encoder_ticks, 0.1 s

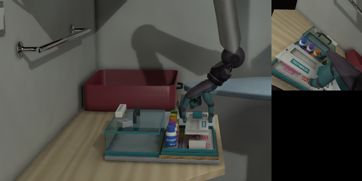R joints -30 63 -3 128 5 -47 6, 382 165 102, 0 0 -100, 95 32 0, 67, tips 16 5 124, 23 87 125, 6 87 125, -10 43 55, -22 42 51. Torso joints 857. Base. Camera -86 1557 541, 44 -87 -23, -90 -44 -2
1706,2759,2018,3507,2109,1509,2116,67,16,5,124,23,87,125,6,87,125,-10,43,55,-22,42,51,857,0,0,2048

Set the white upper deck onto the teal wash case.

1702,2764,2015,3501,2105,1517,2108,52,17,27,123,22,77,125,6,76,124,-10,42,56,-21,42,51,857,0,0,2048
